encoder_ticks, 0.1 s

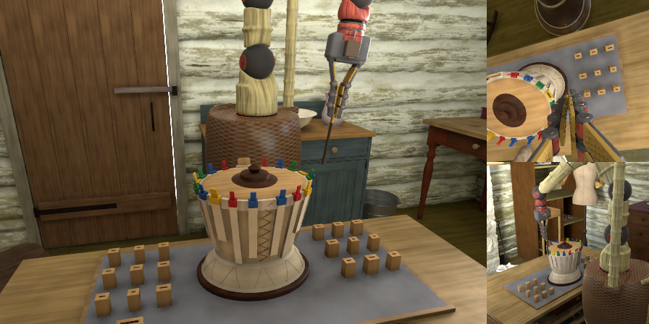R joints 1 -1 28 102 -11 52 32, 510 -51 410, -2 -14 -99, 45 88 -14, 2. Torso joints 413. Base. Camera 1141 -642 551, -84 44 -32, 47 88 0
2064,2034,2370,3213,1927,2635,2416,2,413,0,0,2048

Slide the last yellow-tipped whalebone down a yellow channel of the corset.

2083,2031,2353,3205,1912,2658,2287,0,413,0,0,2048
